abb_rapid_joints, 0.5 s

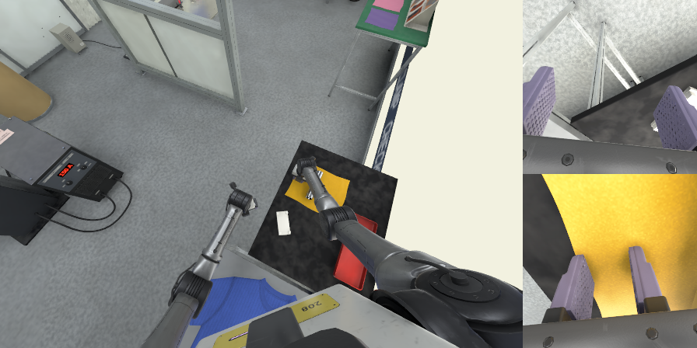R joints 19 7 5 46 5 -66 37, 470 -329 13, 0 0 -100, -72 -69 0, 36. L joints 12 3 -45 82 10 -89 43, 380 11 116, 0 0 -100, 0 -100 0, 94. Torso joints 631. Base. Camera 213 -18 955, 34 -11 -93, -31 -95 0
T_ROB_R: MoveAbsJ [18.8,6.7,5.5,46.4,5.3,-65.8,36.7], vmax, fine, tool0;
T_ROB_R: g_MoveTo 36.0;
T_ROB_L: MoveAbsJ [12.0,2.7,-44.5,82.0,10.3,-88.8,43.4], vmax, fine, tool0;
T_ROB_L: g_MoveTo 94.0;
Set_torso [631.4];
Set_base [0.0,0.0,0.0];

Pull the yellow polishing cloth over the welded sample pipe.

T_ROB_R: MoveAbsJ [18.9,6.7,5.5,45.7,5.4,-65.5,36.6], vmax, fine, tool0;
T_ROB_R: g_MoveTo 18.2;
T_ROB_L: MoveAbsJ [11.9,2.8,-44.5,82.2,10.3,-88.9,43.4], vmax, fine, tool0;
Set_base [0.0,-0.1,0.0];
